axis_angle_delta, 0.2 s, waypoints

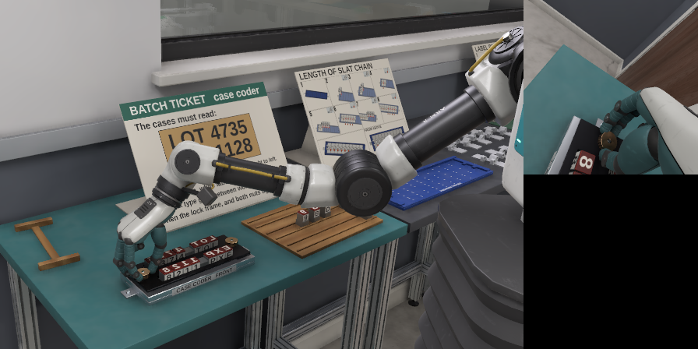R 643 -186 42, 0 0 -100, 84 55 0, 17, tips 10 29 124, 24 59 124, 6 64 125, -10 41 60, -22 40 54. Base. Camera 463 760 637, -3 -92 -38, -100 1 5

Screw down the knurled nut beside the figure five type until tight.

position: 0.1 0.0 0.0; rotation: -0.08 -0.02 -1.00 5.5; gripper: 0.0; thumb: 1.1 2.6 -0.9; index: -0.2 -0.9 -0.3; middle: -0.1 -1.3 -0.5; ring: -0.1 0.1 -0.2; little: 0.0 0.1 -0.1
base: 0.0 0.0 0.0
